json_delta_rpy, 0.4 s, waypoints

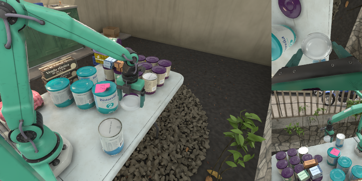R 374 -102 153, 0 0 -100, 34 -94 0, 100. Camera 41 -460 599, 56 55 -62, 70 -71 0

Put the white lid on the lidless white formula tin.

{"arm": {"position": {"x": -146.2, "y": -32.5, "z": 52.6}, "rotation": {"roll": 0.1, "pitch": 0.3, "yaw": 0.0}, "grip": 0.88}}
